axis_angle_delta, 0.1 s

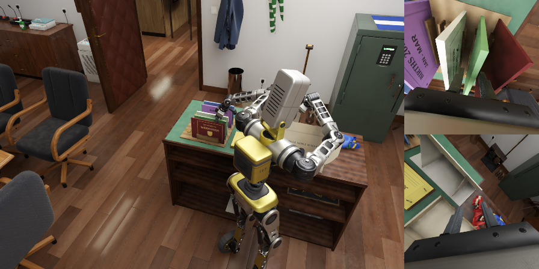R 531 212 1131, 39 51 -77, 88 4 47, 42. L 118 597 966, -26 33 -91, -79 -61 0, 34. Base. Camera -799 -767 2170, 39 67 -63, 85 -52 -2

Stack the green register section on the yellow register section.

right position: 0.0 0.0 0.0
left position: -0.3 0.5 -1.2; rotation: 0.80 -0.43 -0.42 0.2
base: 0.0 0.0 0.0
